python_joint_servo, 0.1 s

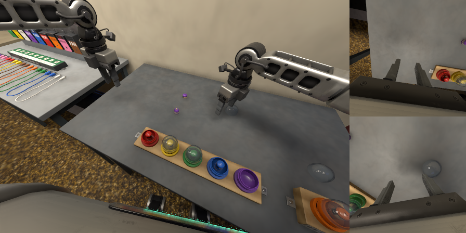R joints 81 32 -83 88 -98 92 10, 488 -136 73, -1 1 -100, 71 -70 -1, 74. L joints 121 55 -125 92 -73 82 13, 470 330 157, 0 0 -100, -30 -95 0, 40. Torso joints 412. Base. Head 10 51. Camera 115 13 430, 62 11 -77, 18 -98 0
right.servo_j([1.405, 0.559, -1.444, 1.539, -1.702, 1.601, 0.179])
right.gripper.move(0.074)
left.servo_j([2.117, 0.959, -2.176, 1.601, -1.271, 1.429, 0.223])
left.gripper.move(0.040)
torso.move(0.412)
base.move(0.000, 0.000, 0.000)
head.move(0.176, 0.885)

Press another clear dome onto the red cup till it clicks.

right.servo_j([1.401, 0.567, -1.446, 1.365, -1.712, 1.571, -0.001])
head.move(0.173, 0.883)
